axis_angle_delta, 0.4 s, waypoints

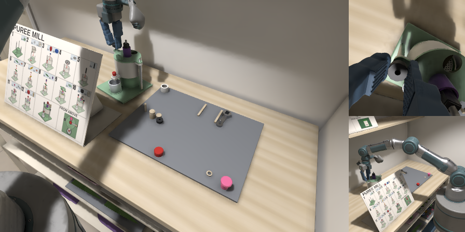R 692 307 170, 1 0 -100, 10 -99 0, 23. Base. Camera 113 -322 546, 64 36 -68, 54 -84 6

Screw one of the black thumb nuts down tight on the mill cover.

position: 0.1 0.0 -0.7; rotation: -0.19 0.98 0.00 0.6; gripper: 1.4
base: 0.0 0.0 0.0
